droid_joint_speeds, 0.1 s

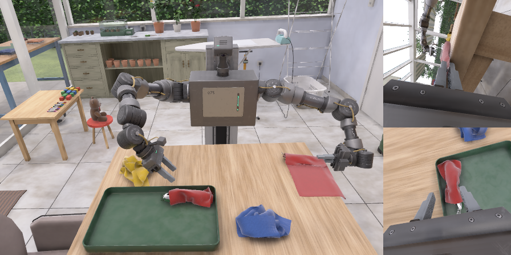R joints 119 29 -131 67 -33 61 64, 655 -212 124, -2 64 -77, 100 3 0, 55. L joints 40 77 -87 80 67 86 -161, 386 437 2, 5 -100 6, 1 -6 -100, 6. Torso joints 494. Base. Camera 1459 -66 756, -88 -7 -48, -6 100 -4

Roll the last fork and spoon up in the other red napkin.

[0.00, 0.00, 0.00, 0.00, 0.00, 0.00, 0.00, 0.50, 0.01, 0.00, -0.01, 0.00, 0.00, 0.00, 0.00, 0.95, 0.000, 0.000, 0.000, 0.00]
